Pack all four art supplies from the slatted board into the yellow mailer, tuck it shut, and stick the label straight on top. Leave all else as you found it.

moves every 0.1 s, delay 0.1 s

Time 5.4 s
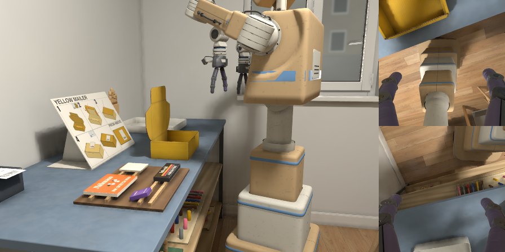C511 R573529661500600500450500414112t500435647i500564647e620429662 L531523583500600499548500588124t500570646i500430647e507444536

Rt500507499i500490499 L481509473500489500500t500487503i500521504e480491477
Rt500506500i500489500 L474512465500485500500t500495502i500509502e476490470
Rt500505500i500488500 L468515457500481500500t500489502i500518502e472493463
Rt500506500i500488500 L466517452500479499500t500507498i500488497e468502460
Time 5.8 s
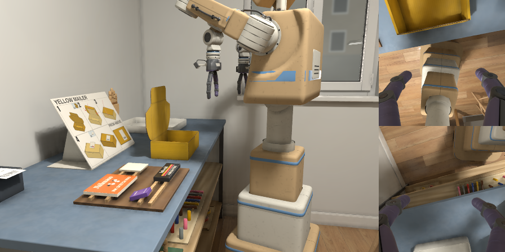C511 R573529661500600500450500414094t500443646i500554647e620429662 L522527573500600500533500595103t500562649i500443650e500441528

Rt500507500i500488500 L463519449500478499500
Rt500508500i500488500 L463519450499479500500
Rt500508500i500488500 L462519450499478500500i500494498
Rt500508500i500489500 L463518450499478500500t500501499
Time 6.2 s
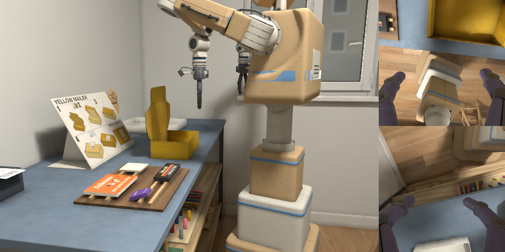C511 R573529661500600500450500414069t500452646i500538647e620429662 L505536550501600500498500600120t500569647i500432647e484446504

Rt500508500i500495500 L463519449499478500500
Rt500508500i500495500 L463519449499479501500
Rt500511500 L463519450500478501500e493516448
Rt500503500i500494499 L462519450500478500500e497517447
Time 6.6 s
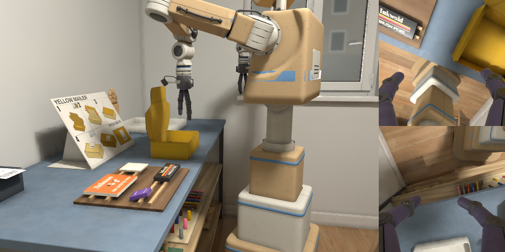C511 R573529661500600500450500414052t500463646i500531647e620429662 L489545529501600500466500594121t500569646i500432647e478453481

Rt500512498i500480495 L463518451499479500500e501516453
Rt500503499i500495499 L463519451499479501500
Rt500514497i500486496 L464519451499478501500
Rt500499501i500511502 L464518451500478501500
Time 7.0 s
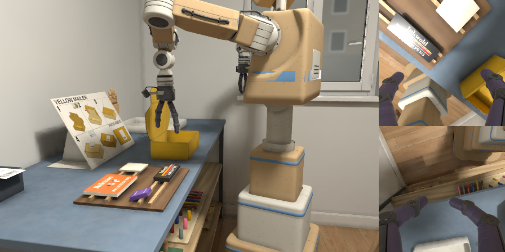C511 R573529661500600500450500414031t500471645i500520644e620429662 L473553509502600500439501579121t500569646i500432647e480460462

Ri500510502 L463518450500478501500
Ri500512503 L463519451499478501500
L462519451499478501500
L463518452499479501500
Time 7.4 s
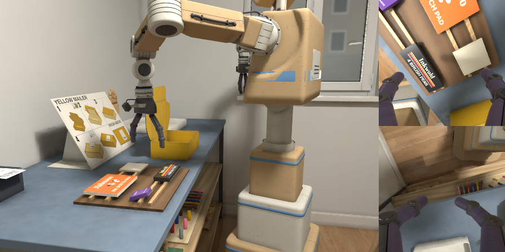C511 R573529661500600500450500414042t500470646i500529646e620429662 L458561488502600500417502556121t500569646i500432647e484467449

L463518452500479501500
L467515458500481501500
L471513464499483502500
L478509474499487502500
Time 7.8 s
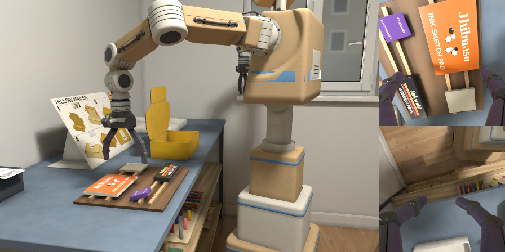C511 R572529661500600500450500414043t500470646i500530647e620429662 L445568471503600500406503534121t500569646i500432647e485471447

L486505484500492501500
L491503490500495501500
L495501494500497501500
L497500496500498501500
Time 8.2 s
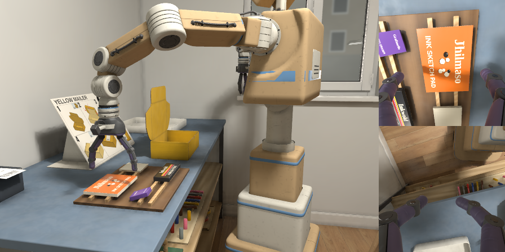C511 R572529661500600500450500414043t500470646i500530647e620429662 L439571464502600500402502522121t500569646i500432647e483474450

hold
hold
hold
hold
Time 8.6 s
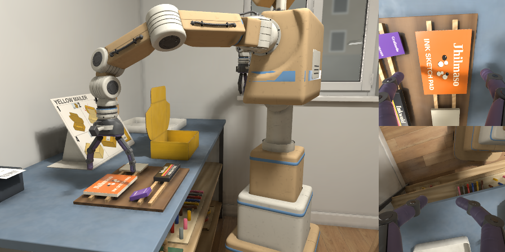C511 R572529661500600500450500414043t500470646i500530647e620429662 L438571464501600500402501521121t500569646i500432647e483474450

hold
R502498500 L503497501
R503498500
hold
hold
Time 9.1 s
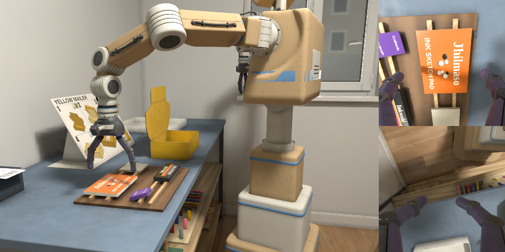C511 R573529661500600500450500414043t500470646i500530647e621429662 L439571464501600500402501521121t500569646i500432647e483474449

hold
hold
R501498503500501501500
R502498507500502503500
R503497512499503506500
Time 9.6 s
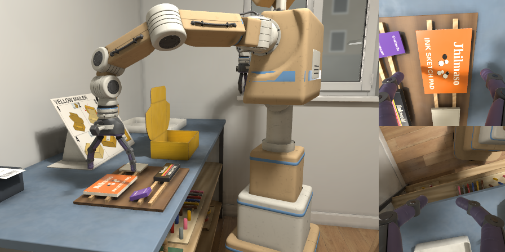C511 R573528662499600500449500414043t500470646i500530647e621429662 L439571464501600500402501521121t500569646i500432647e483474449

R504496517499504508500e524508503
R505497520499504510500e528510503
R505499521499504512500e532516504
R504502522498505514500e537524505
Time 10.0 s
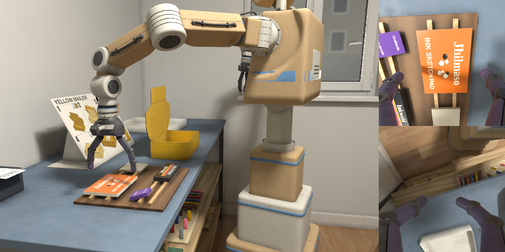C511 R574527670484599498445490417043t500470646i500530647e635435664 L439571464501600500402501521121t500569646i500432647e483474449

R502506521497504515500e536531506
R498511517496502516500
R493517511496500517500e529547508
R486521504496498517500e520554509
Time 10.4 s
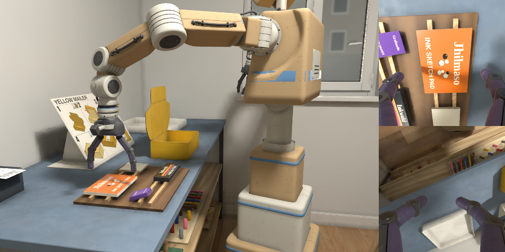C511 R572532677462592493446472420043t500470646i500530647e649450666 L439571464501600500402501521121t500569646i500432647e483474449

R475524496496495518500e511559510
R465525487496491517500e499559512
R456524478497487516500e485557512
R447521470500484515500e472552513
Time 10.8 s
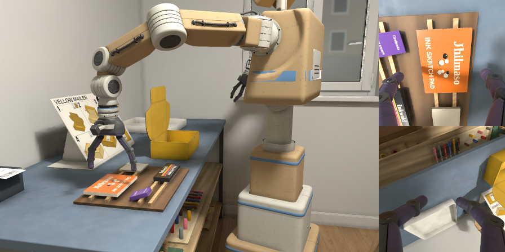C511 R557542672443580481465456417043t500470646i500530647e650474671 L439571464501600500402501521121t500569646i500432647e483474449

R442516463502481514500e461545512
R439509458505479513500e452534511
R441505454508478512500e448527508
R446500455511477511500e446514506
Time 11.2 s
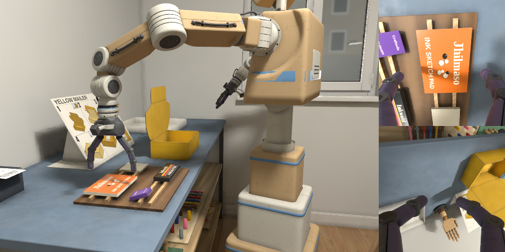C511 R532548656437570467499457410043t500470646i500530647e631489675 L439571464501600500402501521121t500569646i500432647e483474449

R451497456513476509500e443504504
R458495461515478508500e446497501
R465494466515480507500e451493498
R472494472515482506500e457487497
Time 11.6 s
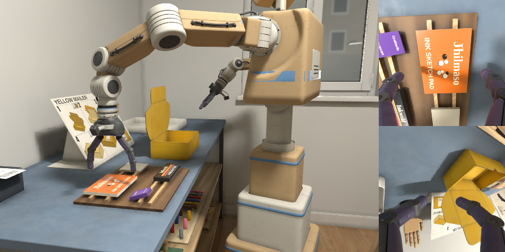C511 R515547640440570461531475408043t500470646i500530647e614490676 L439571464501600500402501521121t500569646i500432647e483474449

R478494479514485505500e464486496
R483495485513488504500e470487495
R488496489510491503500e477490495
R493497494507494502500e484493496
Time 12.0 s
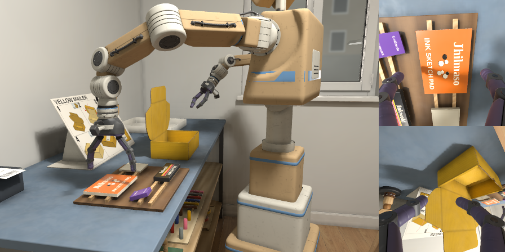C511 R506545632443573463550495414043t500470646i500530647e599485675 L439571464501600500402501521121t500569646i500432647e484474449

R498497497504497501500e491494498
hold
hold
R501499500
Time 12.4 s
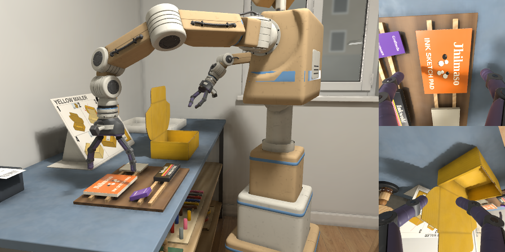C511 R504545631444575464554500416043t500470646i500530647e595482674 L439571464501600500402501521121t500569646i500432647e484474449

hold
L501501501
R502499500 L501508503
L500514504499500501500
L500517504
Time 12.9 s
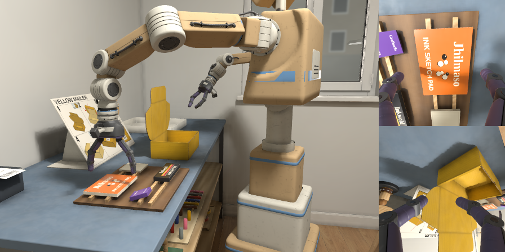C511 R504545631444575464554500416043t500470646i500530647e595482674 L439574465502600500402501521121t500569646i500432647e483475450

L500517503500500501500
L500515502
L501513501
L502511501
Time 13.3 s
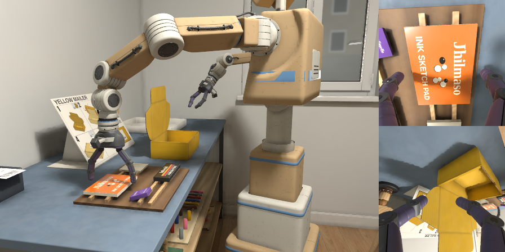C511 R504545631444575464554500416043t500470646i500530647e595482674 L438582466501600500402501521121t500569646i500432647e481480454

L502508500
L501503500
hold
hold
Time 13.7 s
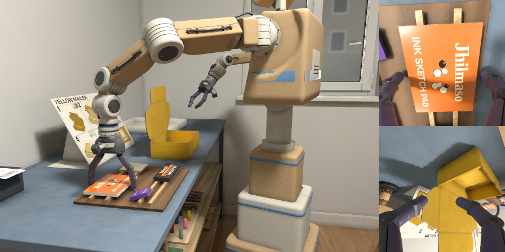C511 R504545631444575464554500416043t500470646i500530647e595482674 L438585466501600500402501521121t500569646i500432647e481482454

L502498500
Lt500489500i500509500
Lt500487500i500512500
Li500511500
Lt500498500i500501500
Lt500499502i500510502
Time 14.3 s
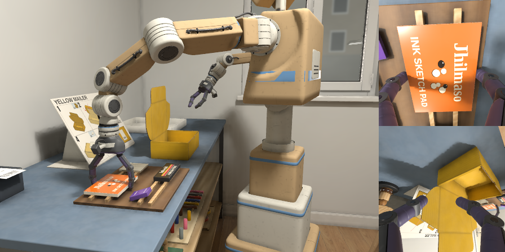C511 R504545631444575464554500416043t500470646i500530647e595482674 L438585465501600500402501521102t500559646i500440647e481482454

Lt500490503i500523502
Lt500482502i500533500
Li500529500
L501496501t500477500i500532498
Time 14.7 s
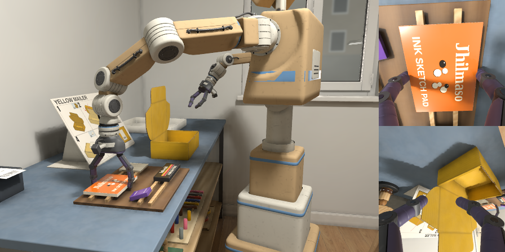C511 R504545631444575464554500416043t500470646i500530647e595482674 L438585466500600500402500521099t500559647i500444648e481482454

L501490501
L502480502
L506469505
L511462514
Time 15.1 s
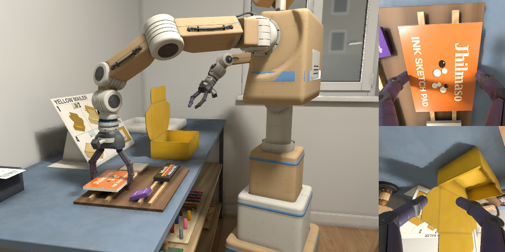C511 R504545631444575464554500416043t500470646i500530647e595482674 L438578467500600500402500521099t500558647i500443647e482478451

L520462527
L528469540
L534480550
L537490554
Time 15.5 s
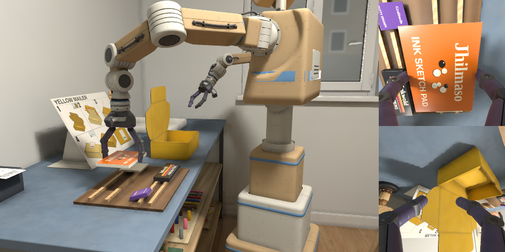C511 R504545631444575464554500416043t500470646i500530647e595482674 L448566481499600500402500521099t500558647i500443647e484472449

L538496556
L538497556
L538496556e486498536
L538496556e486497542
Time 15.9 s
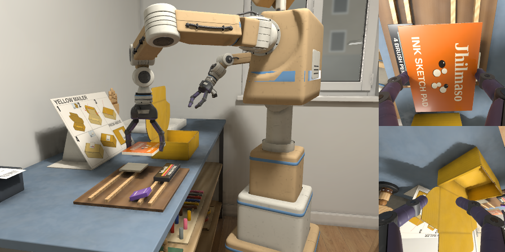C511 R504545631444575464554500416043t500470646i500530647e595482674 L463565504500600499402500521099t500558647i500443647e479472459

L535497557e487497549
L531498559500500500500
L525498562
L520498563e499501563
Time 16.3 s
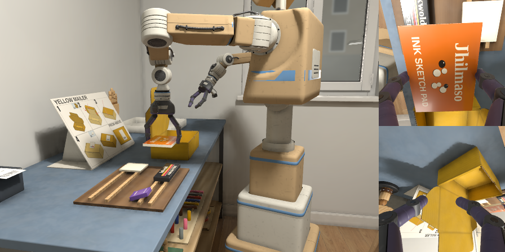C511 R504545631444575464554500416043t500470646i500530647e595482674 L475564529499600499402500521099t500558647i500443647e475471482

L516499563e506496565
L514498563e511496564
L513498561e515502560
L513499557e519504555
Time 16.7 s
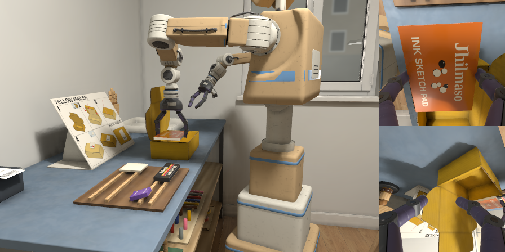C511 R504545631444574464554500416043t500470646i500530647e595482674 L481564556500600499402500521099t500558647i500443647e479471508

L510500545
L507498535
L506498523
L504498513
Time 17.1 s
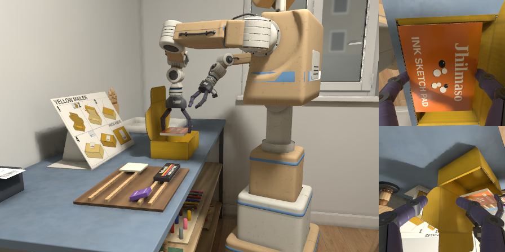C511 R504545631444574464554500416043t500470646i500530647e595482674 L484565571500600499402500521099t500558647i500443647e486472523

hold
hold
L500499498501500500500
hold
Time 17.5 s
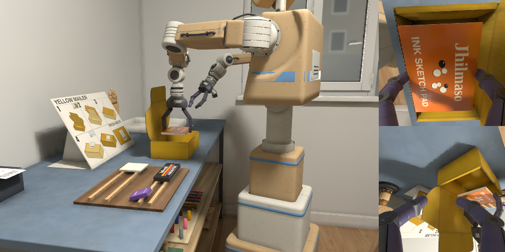C511 R504545631444574464554500416043t500470646i500530647e595482674 L485565573500600499402500521099t500558647i500443647e487472524

L500502498
L499511498
L499521498
L498528498
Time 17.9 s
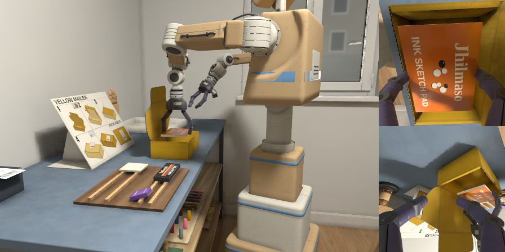C511 R504545631444574464554500416043t500470646i500530647e595482674 L484570573500600500402500521099t500558647i500443647e488475525

L498531499
L498530499
L498525498
L499517498
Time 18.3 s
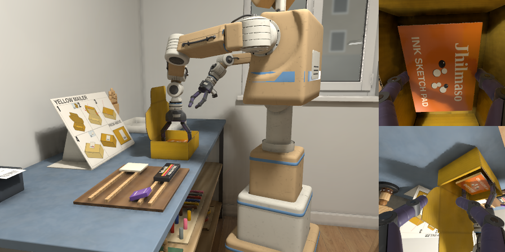C511 R504545631444574464554500416043t500470646i500530647e595482674 L483582573500600499402500521099t500558647i500443647e490484527

L500511499
L501508499
L500505498
L500502498
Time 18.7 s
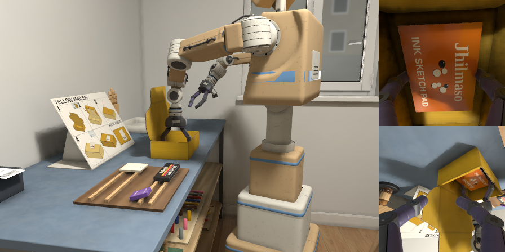C511 R504545631444574464554500416043t500470646i500530647e595482674 L483587573500600500402500521099t500558647i500443647e491487528

hold
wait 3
L501499497
L500499496
hold
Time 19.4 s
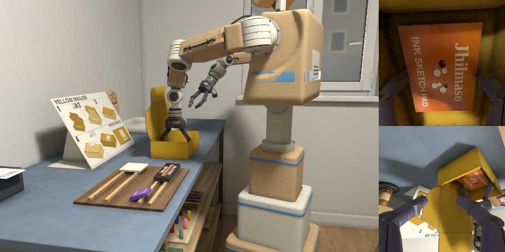C511 R504545631444574464554500416043t500470646i500530647e595482674 L483587573500600500402500521099t500558647i500443647e491488528

hold
Lt500480500
L501498498t500490501i500515501
L501497498t500501500i500499500
Lt500502500i500497500
L501495498t500504500i500496500
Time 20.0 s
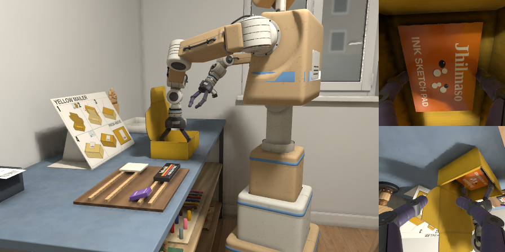C511 R504545631444574464554500416043t500470646i500530647e595482674 L482587573500600500402500521102t500560647i500442647e491488527

L502486498i500497500
L502476497t500503500
L504462495i500498500
L504453489
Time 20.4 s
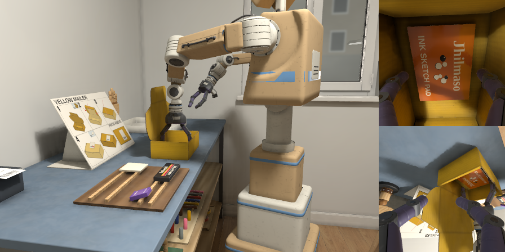C511 R504545631444574464554500416043t500470646i500530647e595482674 L483578572500600500402500521109t500564647i500439648e488481525

L501458472i500497499e483468472
L495471452e477476457
L490484438
L487494434
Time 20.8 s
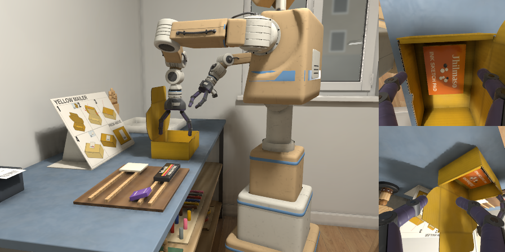C511 R504545631444574464554500416043t500470646i500530647e595482674 L481565556499600501402499521112t500564647i500436647e479471507

L487498433t500500499
L486499433
L481500436
L473502440
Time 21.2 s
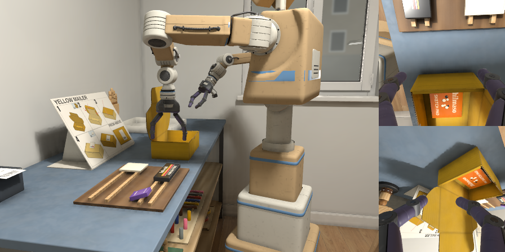C511 R504545631444574464554500416043t500470646i500530647e595482674 L475565528500600500402499521112t500564646i500436647e475470481

L462506451e504500464
L453509462
L453509473500500501500
L461508480
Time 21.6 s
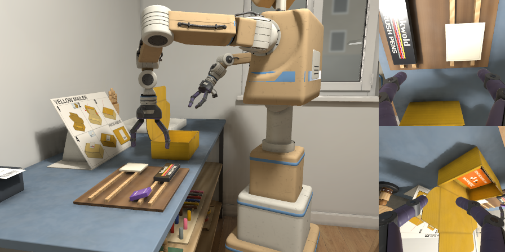C511 R504545631444575464554500416043t500470646i500530647e595482674 L457568512500600500402500522112t500564646i500436647e476471469

L471506485
L482503491
L492500495
L498499499
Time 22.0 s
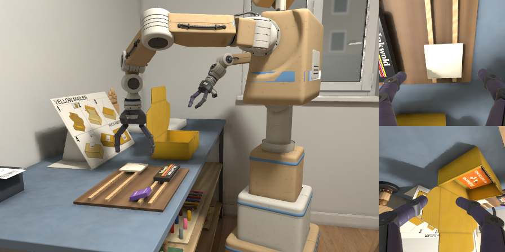C511 R504545631444575464554500416043t500470646i500530647e595482674 L448571507500600500402500522112t500564646i500436647e476472469

hold
hold
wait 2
L501498501
hold
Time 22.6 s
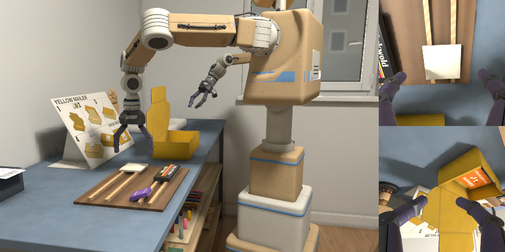C511 R504545631444575464554500416043t500470646i500530647e595482674 L448571507499600500402499521112t500564646i500436647e476473470

L502499501
hold
hold
hold
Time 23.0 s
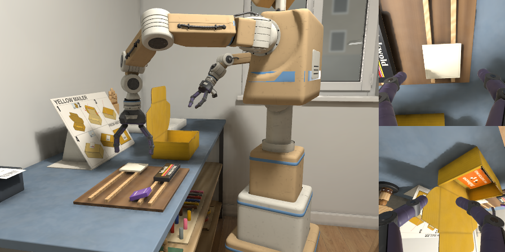C511 R504545631444575464554500416043t500470646i500530647e595482674 L448571508499600500402499521112t500564646i500436647e476473470

L501503499t500495500i500505500
L501508499
L501511500t500495500i500505500
L502511500i500505500
L501511500500500500500t500498500
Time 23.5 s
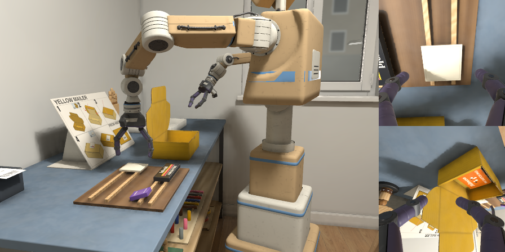C511 R504545631444575464554500416043t500470646i500530647e595482674 L448575508500600500402500521102t500559646i500441647e476475471

L501512499t500502500i500501500
L501513499t500496501i500510501
L502514499t500498500i500501500
L502514500t500493501i500510501
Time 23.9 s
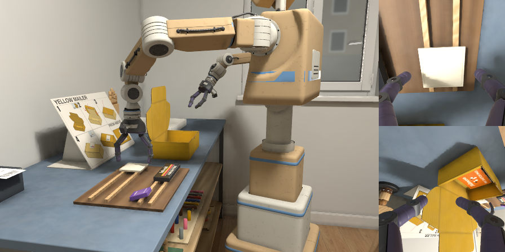C511 R504545631444575464554500416043t500470646i500530647e595482674 L448580507500600500402500521098t500559646i500444647e476478472

L502513500t500500499i500496500
L501507500t500501500
hold
Li500497499
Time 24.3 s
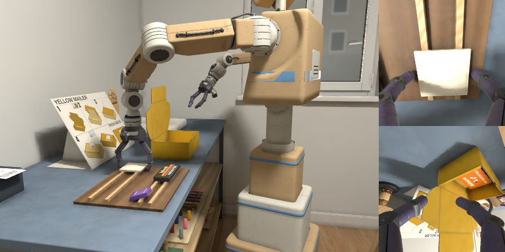C511 R504545631444575464554500416043t500470646i500530647e595482674 L448585508500600500402500522092t500555646i500447647e476481474

hold
Lt500492500i500504500
Lt500486500i500512500
Lt500488500i500512500
Lt500497500i500511500
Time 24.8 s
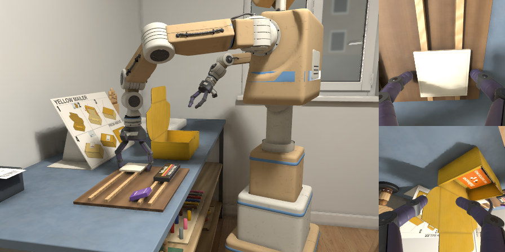C511 R504545631444575464554500416043t500470646i500530647e595482674 L448585508500600500402500521080t500547646i500451647e476481474

Lt500502500i500506500
Lt500493500i500517499
Lt500482498i500527496
Lt500481498
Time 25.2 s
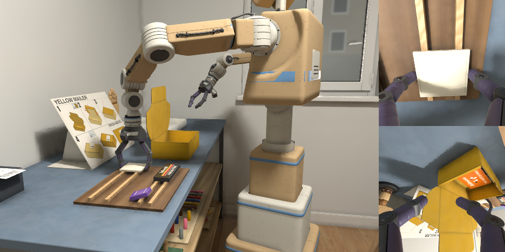C511 R504545631444575464554500416043t500470646i500530647e595482674 L448585508500600500402500521076t500548646i500455647e476481474

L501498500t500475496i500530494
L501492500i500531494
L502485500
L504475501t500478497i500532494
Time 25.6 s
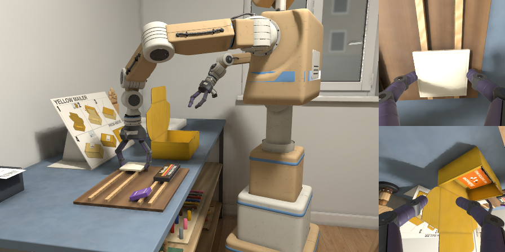C511 R504545631444575464554500416043t500470646i500530647e595482674 L448583508500600500402499521074t500546646i500456647e476481473

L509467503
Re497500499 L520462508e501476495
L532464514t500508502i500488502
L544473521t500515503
